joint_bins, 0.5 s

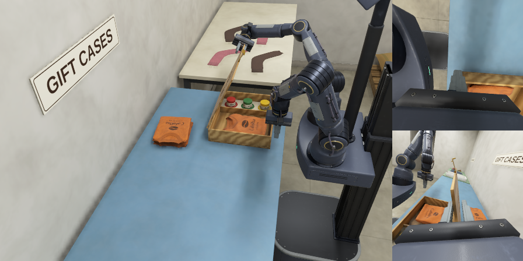R joints 51 47 40 55 33 103 -125, 518 -331 329, 4 99 -12, 92 1 39, 20. L joints 2 20 38 134 -39 49 -24, 276 94 135, 1 -1 -100, 100 0 1, 0. Torso joints 511. Base. Camera 276 1348 1113, 23 -76 -61, -97 -26 -5

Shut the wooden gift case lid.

140 122 133 148 110 138 82 47 128 128 128 128 128 128 128 0 128 128 128 128
